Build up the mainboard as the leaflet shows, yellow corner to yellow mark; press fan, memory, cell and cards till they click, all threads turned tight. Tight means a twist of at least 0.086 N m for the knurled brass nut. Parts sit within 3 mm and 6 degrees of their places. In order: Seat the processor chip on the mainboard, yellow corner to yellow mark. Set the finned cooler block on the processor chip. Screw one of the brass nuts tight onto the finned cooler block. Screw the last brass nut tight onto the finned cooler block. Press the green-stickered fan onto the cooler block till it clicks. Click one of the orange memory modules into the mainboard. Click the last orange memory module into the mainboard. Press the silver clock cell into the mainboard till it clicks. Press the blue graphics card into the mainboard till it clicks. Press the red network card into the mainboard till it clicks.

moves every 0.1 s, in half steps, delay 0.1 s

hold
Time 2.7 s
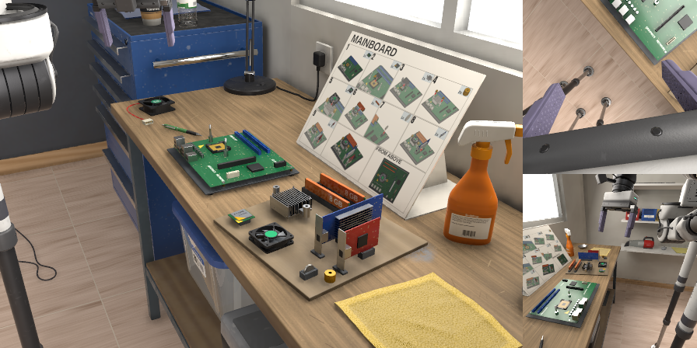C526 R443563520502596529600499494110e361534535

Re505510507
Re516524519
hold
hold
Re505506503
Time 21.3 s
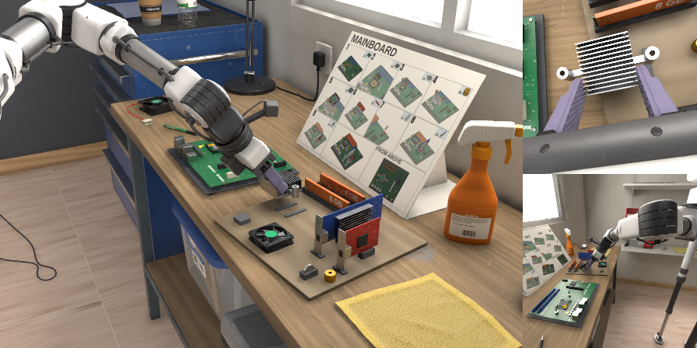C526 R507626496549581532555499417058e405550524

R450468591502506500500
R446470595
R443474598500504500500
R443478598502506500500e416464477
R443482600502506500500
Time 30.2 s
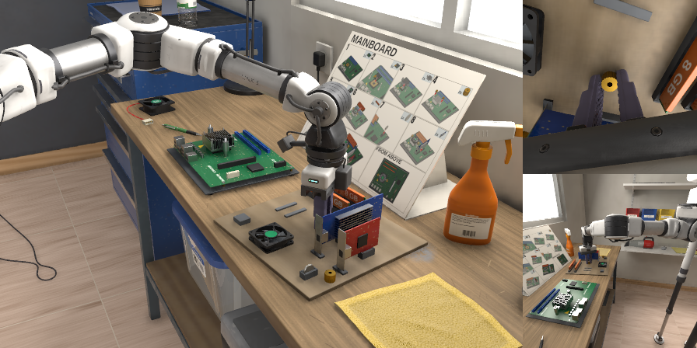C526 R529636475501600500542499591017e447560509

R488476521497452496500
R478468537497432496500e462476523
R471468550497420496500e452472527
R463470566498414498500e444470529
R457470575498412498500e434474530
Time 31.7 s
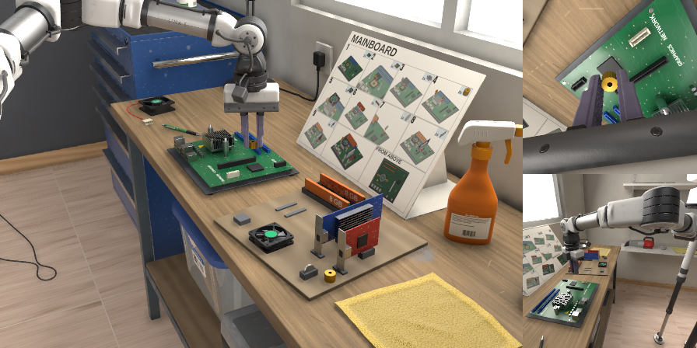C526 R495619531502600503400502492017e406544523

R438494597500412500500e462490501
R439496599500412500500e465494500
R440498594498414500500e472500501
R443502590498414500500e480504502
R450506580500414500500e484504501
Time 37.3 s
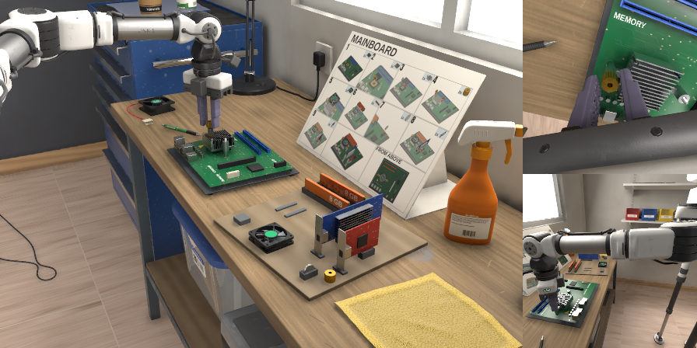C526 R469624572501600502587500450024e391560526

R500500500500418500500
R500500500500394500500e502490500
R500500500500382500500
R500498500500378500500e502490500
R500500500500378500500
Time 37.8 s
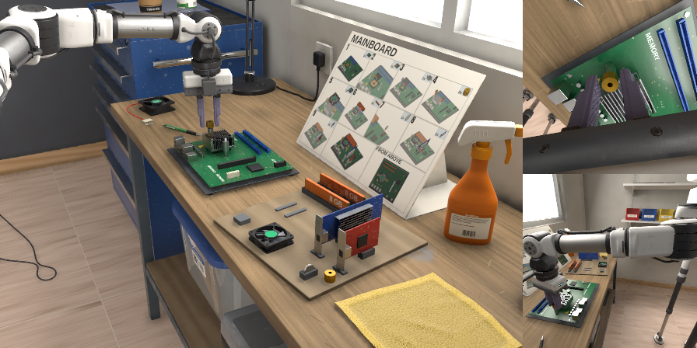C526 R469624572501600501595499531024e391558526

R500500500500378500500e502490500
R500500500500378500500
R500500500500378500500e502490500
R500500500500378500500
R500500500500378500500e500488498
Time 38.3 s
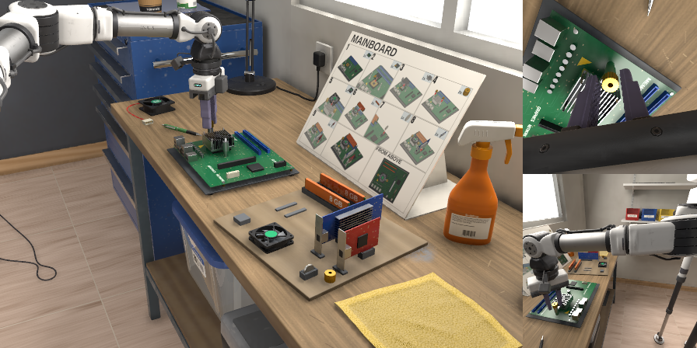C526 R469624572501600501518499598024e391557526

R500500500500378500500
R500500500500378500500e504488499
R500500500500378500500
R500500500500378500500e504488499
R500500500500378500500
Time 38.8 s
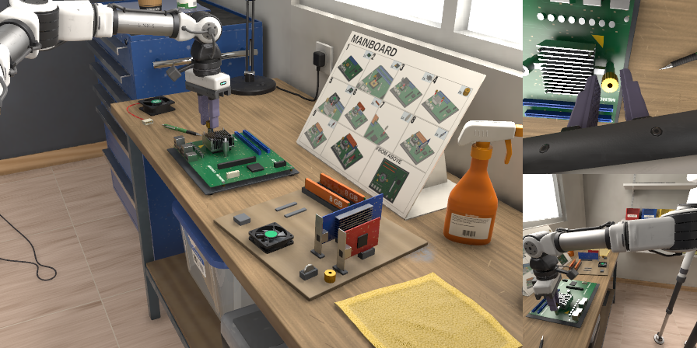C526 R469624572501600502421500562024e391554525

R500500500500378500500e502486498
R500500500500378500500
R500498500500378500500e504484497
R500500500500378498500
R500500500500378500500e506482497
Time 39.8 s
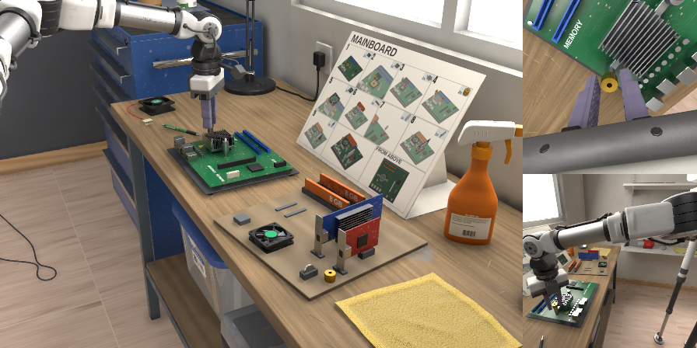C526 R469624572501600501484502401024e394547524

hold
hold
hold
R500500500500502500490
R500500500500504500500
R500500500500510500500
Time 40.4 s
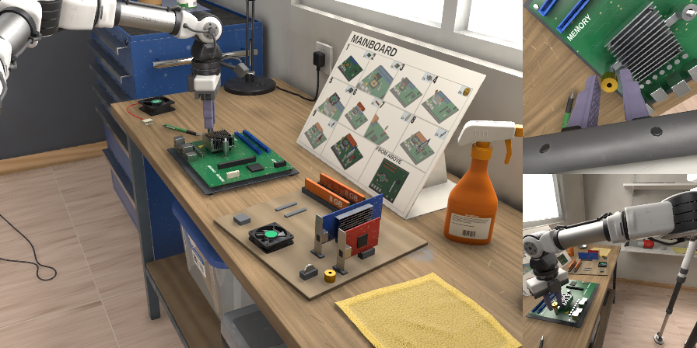C526 R469624572501600501496501400024e394547524

R500500500500520500500e498498498
R500500500500536500500
R500500500500554500500
R500500500500582500500e494508501
R500500500500606500500
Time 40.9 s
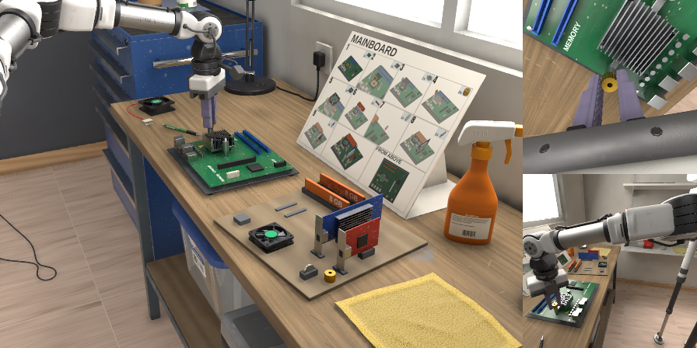C526 R469624572501600502465502406017e393548524

R500500500500620500500e494510501
R500500500500622500500
R500500500500622500500e496516503
R500500500500622500500e496516503
R500500500500624500500e496510501
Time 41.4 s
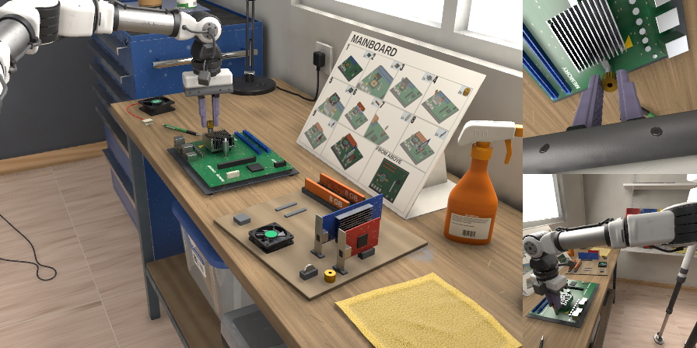C526 R469624572501600502401501485017e392551525

R500500500500624500500
R500500500500624500500e496510501
R500500500500622500500
R500500500500622500500e498508500
R500500500500624500500
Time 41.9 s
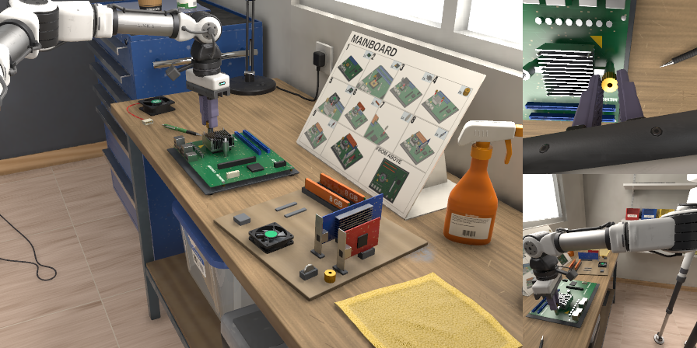C526 R469624572501600501441500581017e391554525

R500500500500624500500e498508500
R500500500500622500500
R500500500500622500500e502506502
R500500500500624500500
R500500500500624500500e500504500
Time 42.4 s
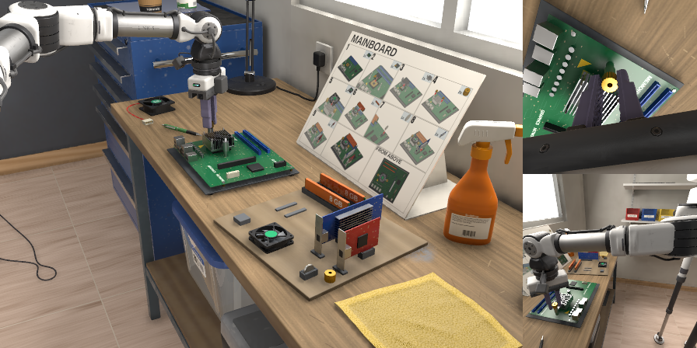C526 R469624572501600501544498590017e391557526

R500500500500622500500
R500500500500622500500e500504500
R500500500500624500500
R500500500500624500500e496506499
R500500500500620500500
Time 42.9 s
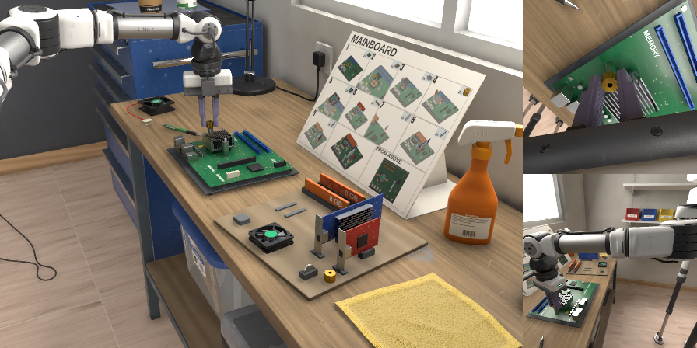C526 R469624572501600501600499502017e391559526

R500500500500602500500e500502500
R500500500500578500500
R500500500500544500500
hold
hold
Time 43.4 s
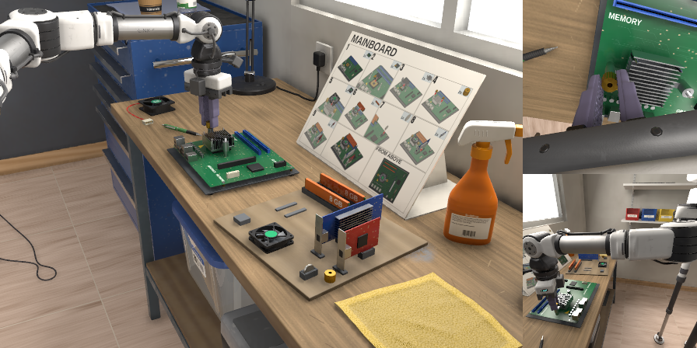C526 R469624572501600501579500438017e391560526

hold
R500500500500498500510
R500500500500496500507
R500500500500490500500
R500500500500480500500
R500500500500464500500
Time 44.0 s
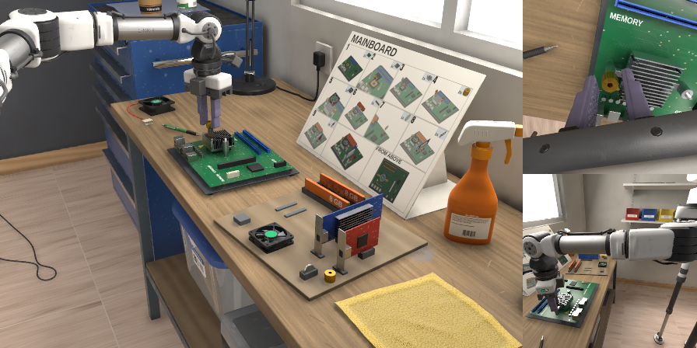C526 R469624572501600501582500442027e391560526

R500500500500446500500e498494498
R500500500500418500500
R500500500500394500500e502490500
R500500500500380500500
R500500500500378500500e502488500
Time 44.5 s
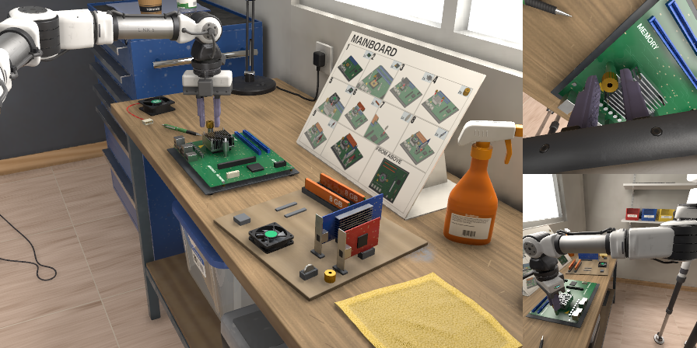C526 R469624572501600501600499506024e391559526

R500500498500378500500
R500500500500378500500
R500500500500376500500e502492500
R500500500500376500500
R500498500500376500500e502490500
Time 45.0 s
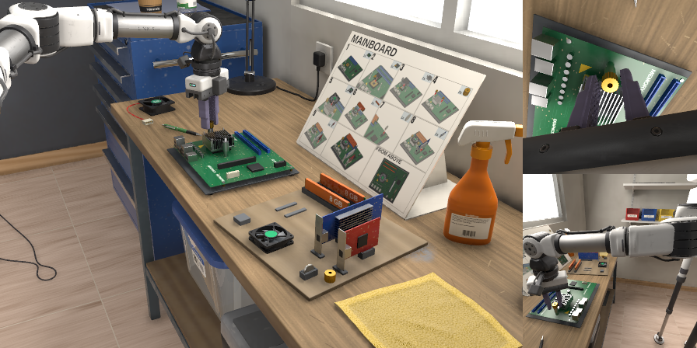C526 R469624572501600501541498591024e391558526

R500500500500378500500
R500500500500378500500e500488498
R500500500500378500500
R498500500500376500500e504484499
R500500500498376500500
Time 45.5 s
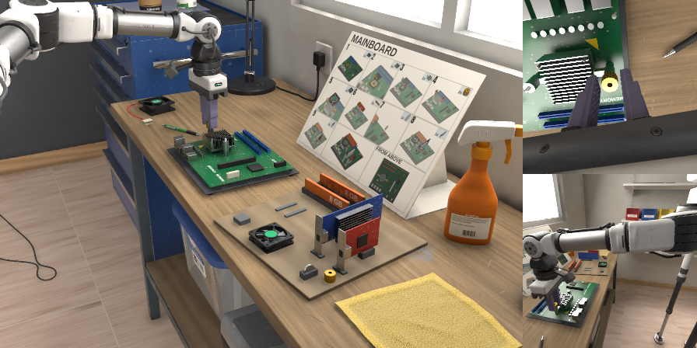C526 R469624572501600502438499578024e391555525

R500500500500376500500e504488499
R500500500500378500500
R500500500500378500500e502486498
R500500500500378500500
R500500500500376500500e504484497
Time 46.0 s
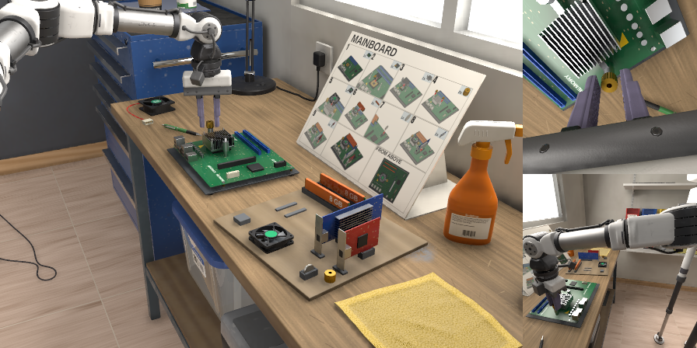C526 R469624572501600501402501481024e392552525

R500500498500376500500
R500498500500378500500e506482497
R502500500500382500500
R500500500500398500500e504486497
R500500500500422500500
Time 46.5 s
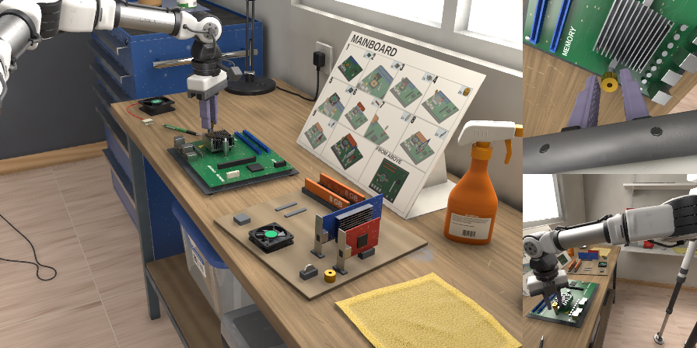C526 R469624572501600501469501405024e393549525

R500500500500456500500
hold
hold
hold
R498500500500502500490
R498500500500504500500
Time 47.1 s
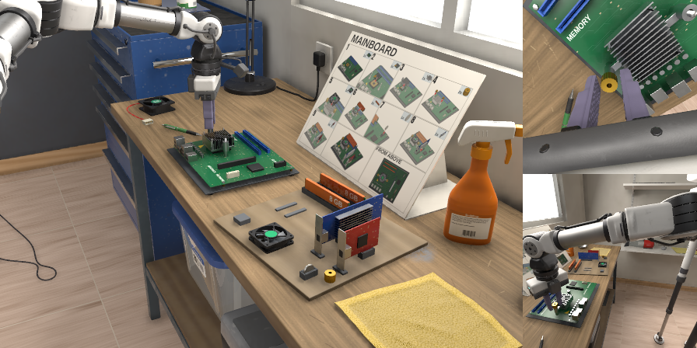C526 R469624572501600501496501400024e394547524

R500500502500510500500
R500500500500518500500
R500500500500534500500e500500500
R500500500500554500500
R502500500500584500500
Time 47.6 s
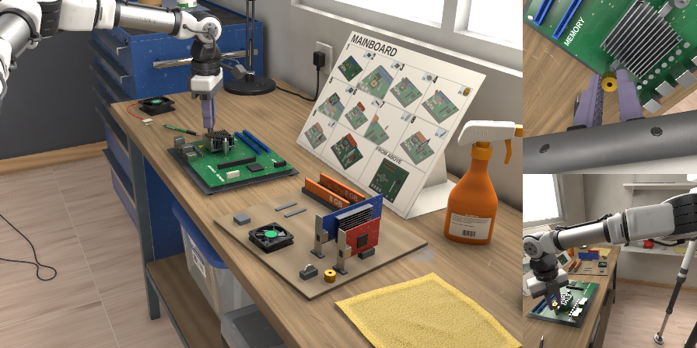C526 R469624572501600501477501403017e393548524

R502500500500608498500e496512503
R502500500500620498500
R500500500500622500500e494512501
R500500498500622500500
R500500498500622500500e494514501
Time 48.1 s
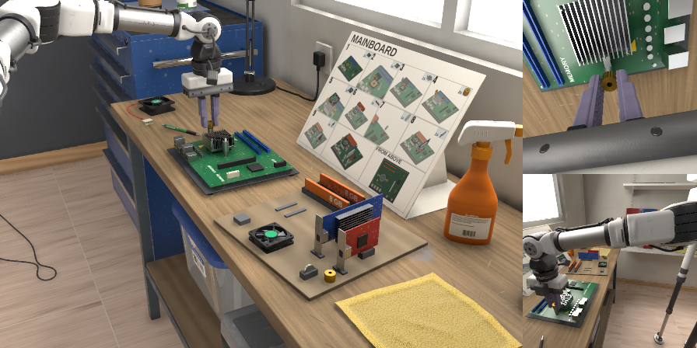C526 R469624572501600502407502464016e392551525

R500500498500624500500e496510501
R500500498500624500500
R500500498500624500500e498512502
R500500498500622500500
R498500498500622500500e500506502
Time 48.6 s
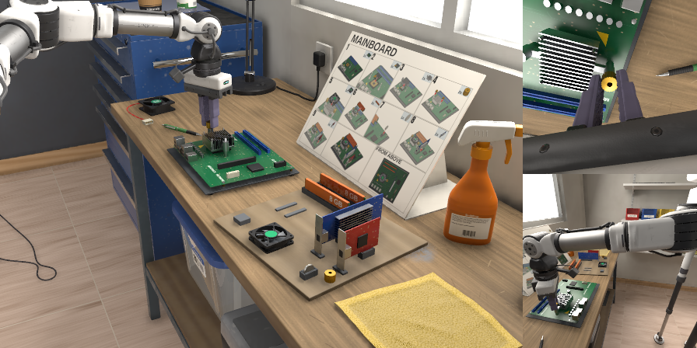C526 R469624572501600502425500566016e391554525

R498500498500622500500
R498500498500624502500e502506502
R498500498500624502500
R498500500500624500500e498506500
R498500500500622500500
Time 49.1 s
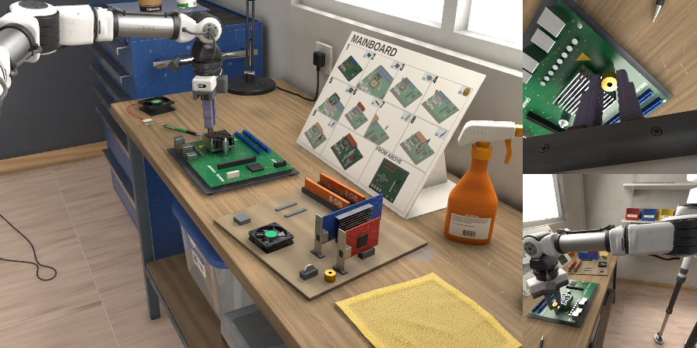C526 R469624572501600502524498597016e391557526

R498500500500622500500e498508500
R498500500500622500500
R498500500500624500500e502504502
R498500500500624500500
R498500500500622500500e500500500
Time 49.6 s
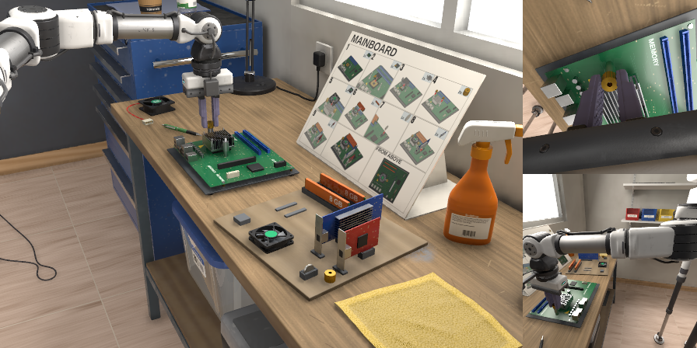C526 R469624572501600501597499523016e391559526

R500500500500618500500
R500500502502602500500
R500500502502578500500
R500500502500544500500e498498498
hold
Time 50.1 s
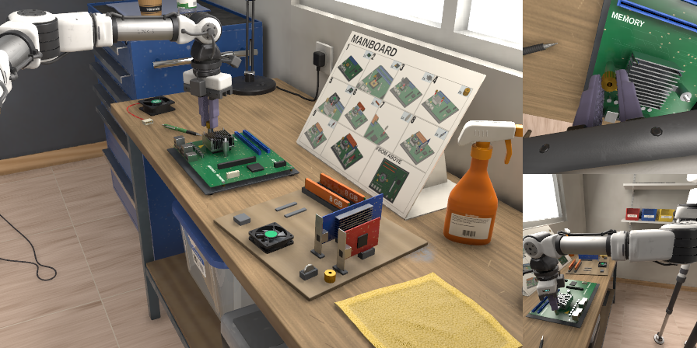C526 R469624572501600501581500441016e390561526

R500500500500502500500
hold
R500500500500500500508
R500500502500498500500
R500500502500494500500
R500500502500488500500
R500500500500482500500
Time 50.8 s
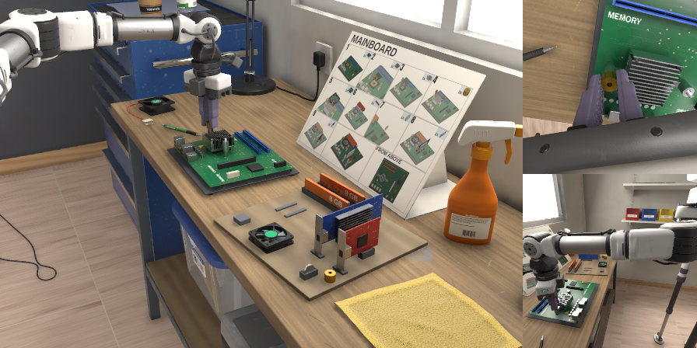C526 R469624572501600501580500439017e391560526

R500500498500466500500
R500500500500446500500e498494498
R500500500500418500500
R502500500500394500500e502492500
R502500500500380500500
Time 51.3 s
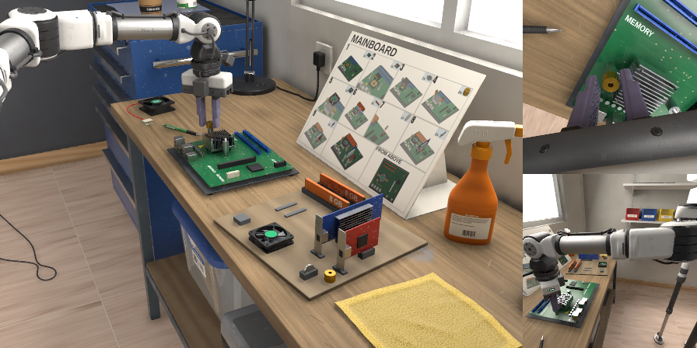C526 R469624572501600501597499475024e390560526

R500500500500376500500e504492501
R500500500500376500500
R500500500500378502500e504490499
R500500500500378500500
R500498500500378500500e502490500
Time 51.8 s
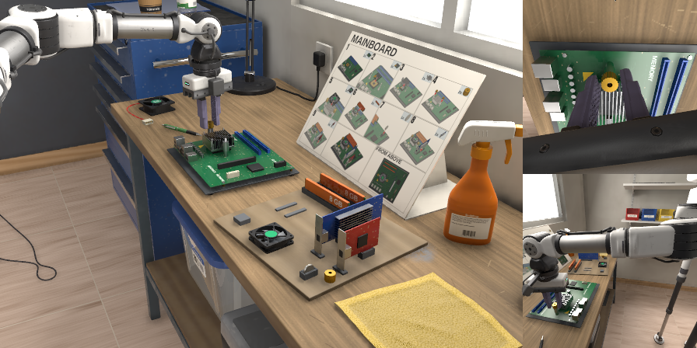C526 R469624572501600501568498573024e391558526

R498500500500376500500
R500500500500376500500e504486499
R500502500500376500500
R500498500500378500500e504486499
R500498500500378500500
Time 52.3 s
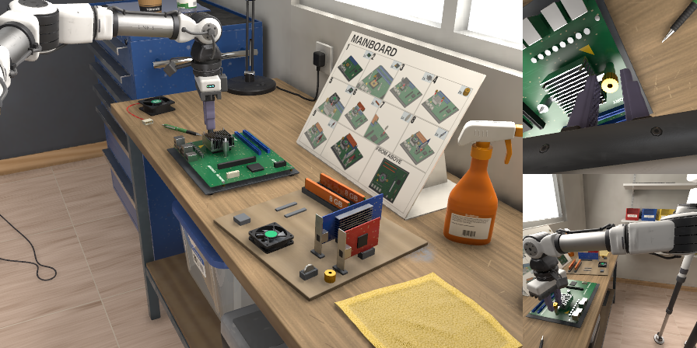C526 R469624572501600502466499594024e391556525

R500500500500378500500e504488499
R500502500500376500500
R500500500500376500500e502488498
R500500500500376498500
R500500500500378498500e504486499
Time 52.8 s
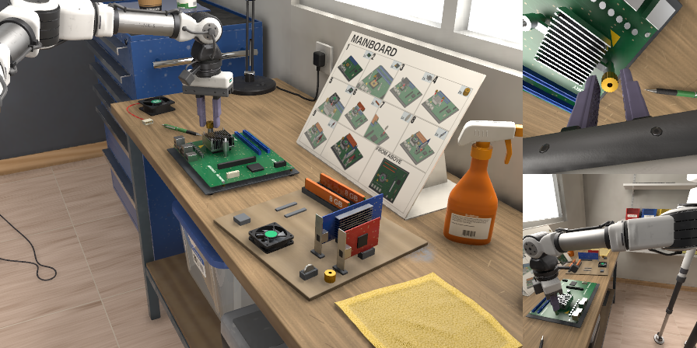C526 R469624572501600502401501513024e392553525

R500500500500378500500
R500500500500378500500e506486499
R500500500500376500500e504484497
R500498500500380500500
R500500498500398500500e504486497
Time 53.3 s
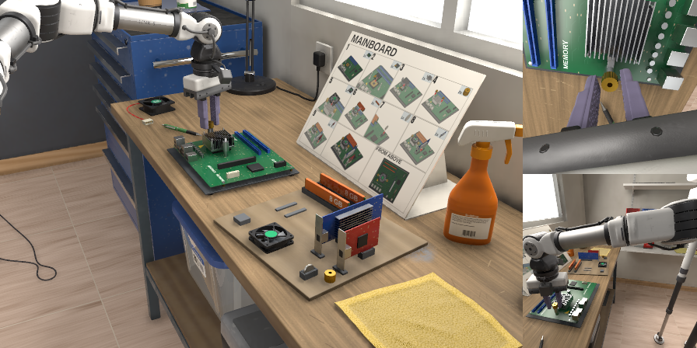C526 R469624572501600502442502418024e393550525

R500500500500422500500
R500500500500456500500
hold
hold
hold
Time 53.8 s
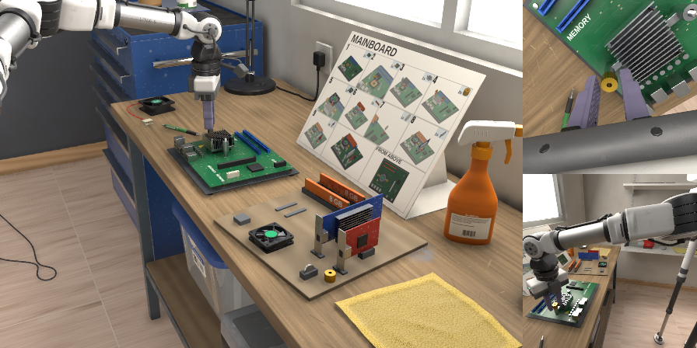C526 R469624572501600502496502400024e394548524

R500500500500502500490
R500500500500504500500
R500500500500510500500
R500500500500520500500
R500500500500536500500e500500500
R500500500500554500497
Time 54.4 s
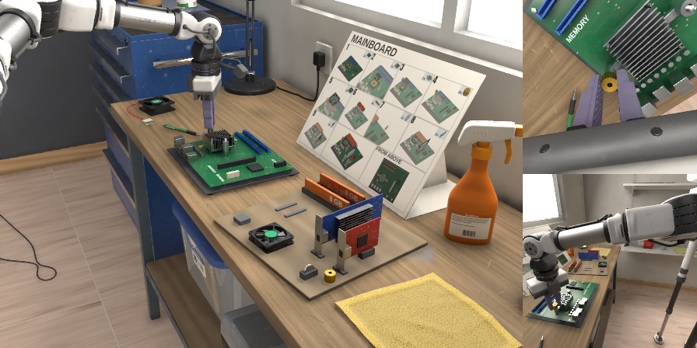C526 R469624572501600502489502401017e393548524

R500500500500582500500
R500500500500606500500e492514501
R500500500500620500500
R500500500500622500500e494512501
R500500500498622500500
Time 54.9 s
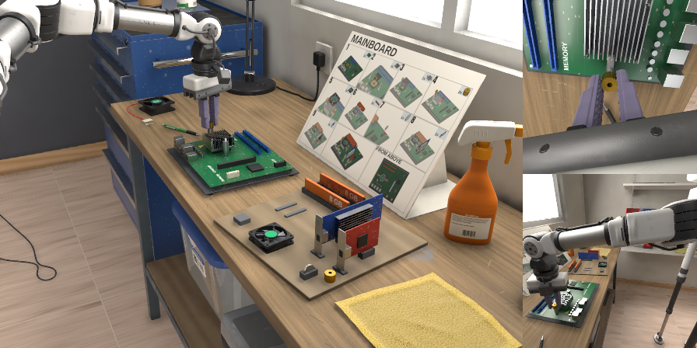C526 R469624572501600502423502436017e392551525

R500500500498624500500e498510500
R500500500500624500500
R500500500500624500500e496506499
R500500498500622500500
R500500498500622500500e496510501
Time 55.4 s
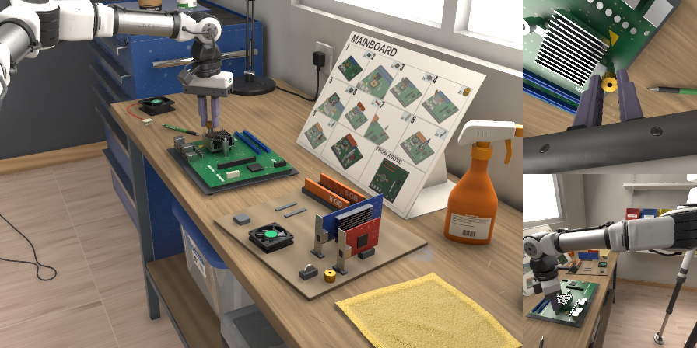C526 R469624572501600501408501539017e392554525

R500500500500624500500
R500500500500624500500e498510500
R500500500500622500500
R498500500500622500500e498504500
R498500500500624500500
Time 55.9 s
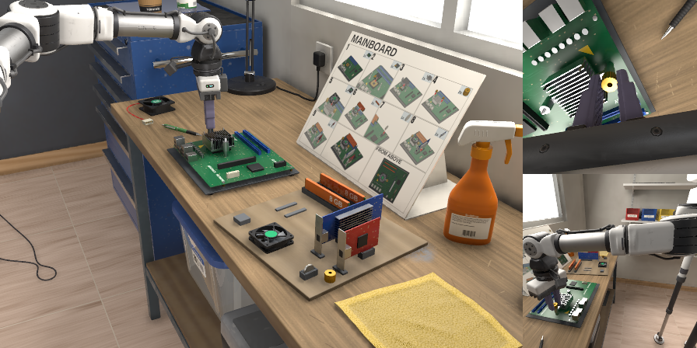C526 R469624572501600501491499600017e391557526

R500500500500624500500e500502500
R500500500500622500500
R500500500500622500500
R500500500500624500500e498508500
R500500500500624500500
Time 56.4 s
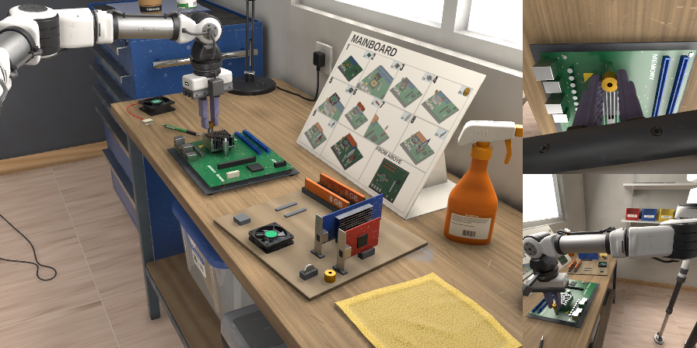C526 R469624572501600501584499554017e391559526

R500500500500622500500e500502500
R500500500500618500500
R500500500500602500500e500500500
R500500500500578500500
R500500500500544500500
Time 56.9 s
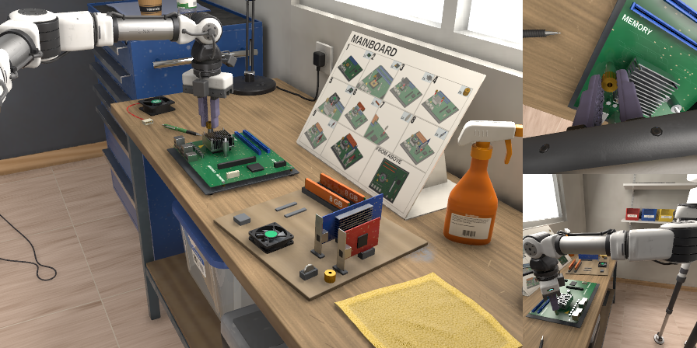C526 R469624572501600501589500455017e391560526

hold
R500500500500504500500
hold
hold
R500500500500496500507
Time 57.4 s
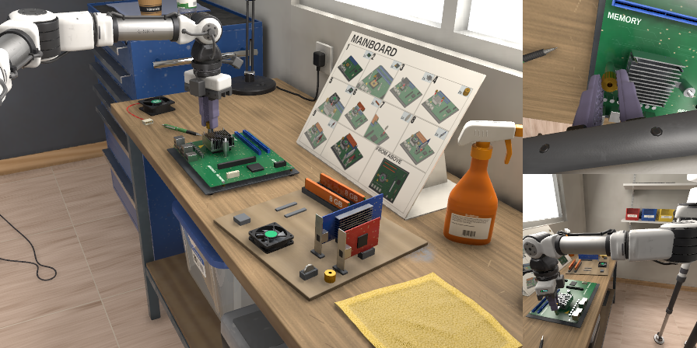C526 R469624572501600502578500438017e391560526

R500500500500494500500
R500500500500490500500
R500500500500482500500
R500500500500464500500
R500500500500446500500e498494498
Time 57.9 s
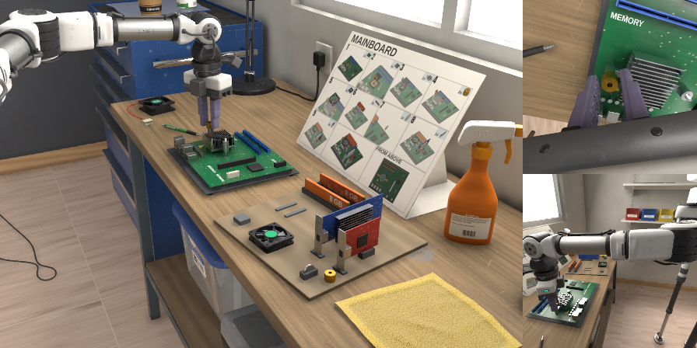C526 R469624572501600501583500444024e391560526

R500500500500420500500
R500500500500396500500e502490500
R500500500500384500500
R500498500500380500500e502490500
R500500500500380500500
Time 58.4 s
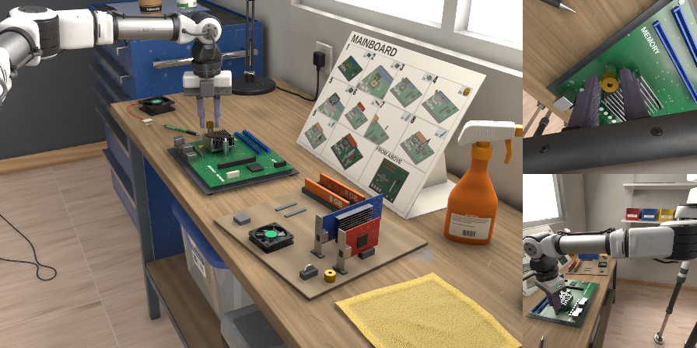C526 R469624572501600501599499515024e391559526

R500500500500380500500e502490500
R500500500500380500500
R500500500500380500500
R500500500500382500500e502492500
R500500500500382500500
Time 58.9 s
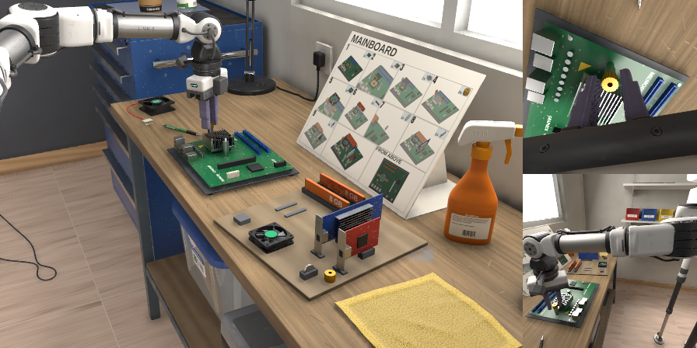C526 R469624572501600501534499594024e391558526

R500498500500380500500e502490500
R500502500500380500500
R500500500500380500500e504486499
R500500500500380500500
R500498500500380500500e502484498
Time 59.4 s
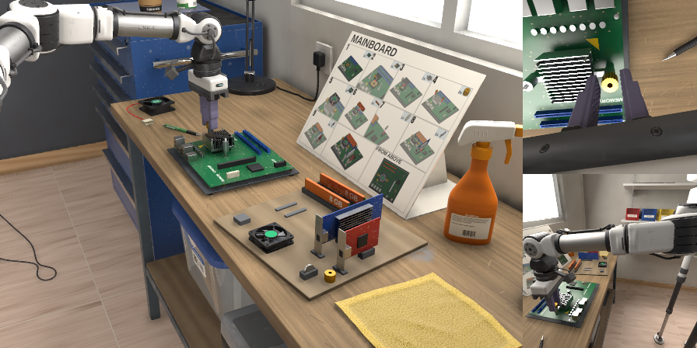C526 R469624572501600501435500576024e391555525

R500500500500382500500
R500500500500382500500e504488499
R500500500500380500500
R500500500500380500500e504484497
R500500500500384500500
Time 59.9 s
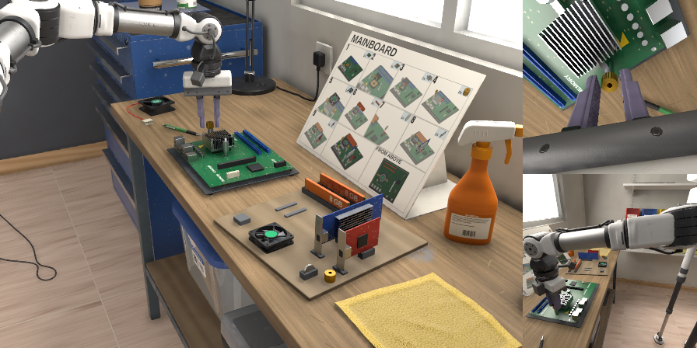C526 R469624572501600502402501481024e392552525

R500500500500400500500
R500500500500422498500e502492500
R500500500500456498500
R500500500500484500500
hold
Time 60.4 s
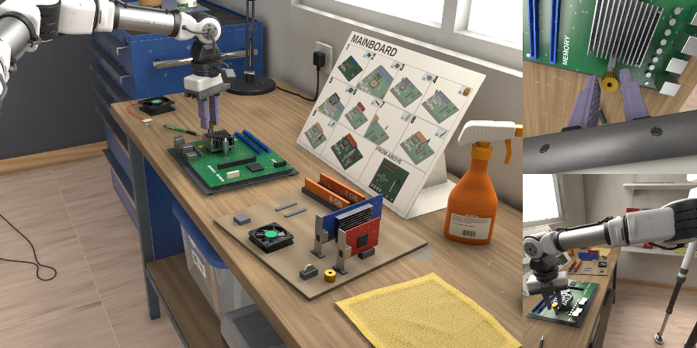C526 R469624572501600501443502418024e393550525

hold
R500500500500502500490
R500500500500506500500
R500500500500512500500
R500500500500518500500
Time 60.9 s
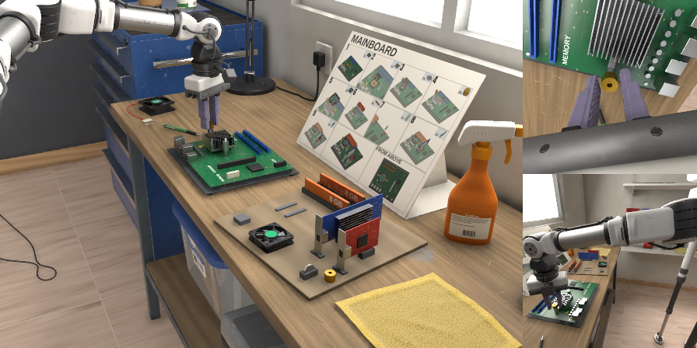C526 R469624572501600501443502418024e393550525

R500500500500534500500
R500500500500554500500
R500500500500582500497e498504500
R500500500500606500500
R500500500500618500500
